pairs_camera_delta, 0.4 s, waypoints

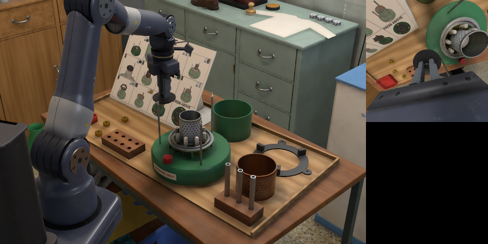R -59 -92 1598, 2 86 52, 60 40 -69, 15. Base. Camera 946, -2 -86 -51

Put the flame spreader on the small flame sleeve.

position x=+57 y=+3 z=-78 rotation rx=-0.3 ry=+0.1 rz=-0.1 grip=-14 | base forward=+0 left=+0 turn_left=+0.0
